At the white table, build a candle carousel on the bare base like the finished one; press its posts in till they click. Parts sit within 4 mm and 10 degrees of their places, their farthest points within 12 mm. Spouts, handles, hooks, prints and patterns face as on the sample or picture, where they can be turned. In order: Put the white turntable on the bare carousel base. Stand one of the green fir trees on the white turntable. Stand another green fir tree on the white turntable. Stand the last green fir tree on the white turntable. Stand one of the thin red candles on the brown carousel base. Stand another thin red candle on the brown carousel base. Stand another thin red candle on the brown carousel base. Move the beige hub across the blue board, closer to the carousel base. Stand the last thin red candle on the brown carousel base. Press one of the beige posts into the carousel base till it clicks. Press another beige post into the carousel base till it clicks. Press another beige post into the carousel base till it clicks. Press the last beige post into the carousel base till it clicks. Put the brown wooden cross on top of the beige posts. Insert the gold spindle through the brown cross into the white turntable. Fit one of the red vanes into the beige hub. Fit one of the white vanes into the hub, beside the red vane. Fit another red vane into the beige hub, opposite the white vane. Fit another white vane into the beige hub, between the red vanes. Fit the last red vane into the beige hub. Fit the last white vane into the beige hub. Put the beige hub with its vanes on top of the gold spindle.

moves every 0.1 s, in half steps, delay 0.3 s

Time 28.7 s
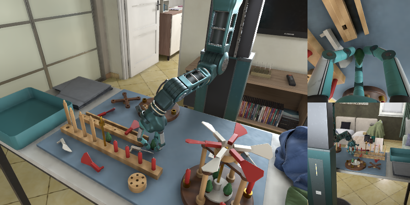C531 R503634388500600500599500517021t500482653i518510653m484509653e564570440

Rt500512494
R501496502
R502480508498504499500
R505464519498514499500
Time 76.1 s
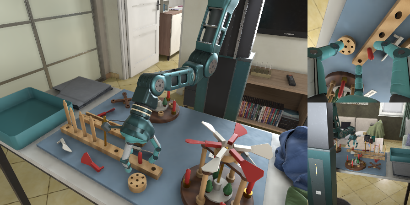C531 R491623354497600497546504589075t500454652i540523653m461523653e545563420

hold
hold
hold
R498522501t500503500i497498500m503499500
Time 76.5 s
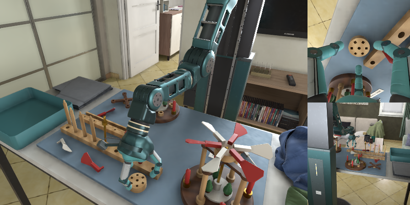C531 R491625348500600500546500589075t500454652i540523653m461523653e542560414

R498544499500502500500t500505500i495497500m504497500
R498546501499502498500t500505500
R498534501t500505500i495497500m505497500
R498518501498500501500t500505500i495497500m505497500
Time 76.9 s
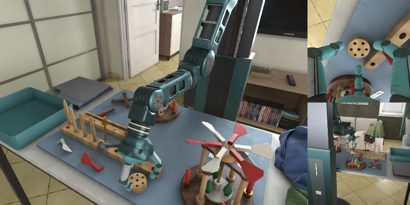C531 R491630348500600500546500589070t500457652i538522653m462522653e542560413

Rt500505500i495497500m505497500
Rt500505500i495497500m505497500
Rt500505500i495497500m505497500
Rt500501500i498499499m501499499
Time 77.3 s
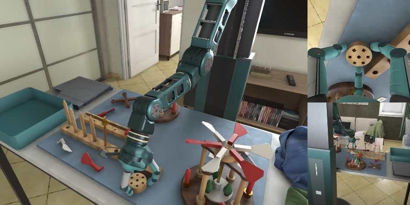C531 R491634348500600500547500588058t500463652i532518653m468519653e541559413

Rt500506498i490494496m509495497
Rt500513496i482490493m518490493
Rt500518494i477486490m524486490
Rm523487490
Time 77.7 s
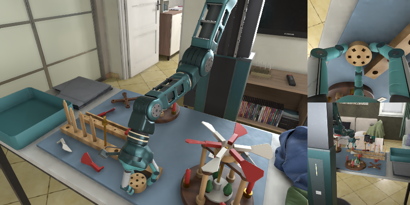C531 R491634348500600500547500588054t500465653i530517653m469518653e541559413

Rt500517494
R500496500
R504476501504494499500
R509454504508488498500
R522436511517474495500
R532428520526458491500
